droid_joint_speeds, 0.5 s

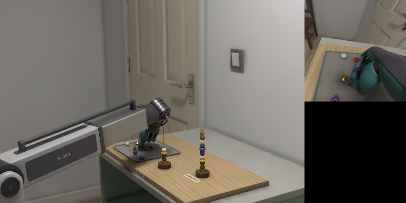R joints -19 96 191 39 -81 -39, 658 351 29, -30 16 -94, 45 89 0, 0, tips 18 35 104, 19 59 105, 7 33 77, -8 30 70, -17 31 62. Torso joints 481. Base. Camera -90 -1268 615, 44 87 -22, 89 -45 -3

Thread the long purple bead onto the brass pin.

[0.07, 0.22, -0.032, -0.08, -0.06, 0.29, 1.00, 0.000, 0.000, 0.000, 0.000, 0.000, 0.000, 0.000, 0.000, 0.000, 0.000, 0.000, 0.000, 0.000, 0.000, 0.000, 0.000, 0.000, 0.000, 0.000]
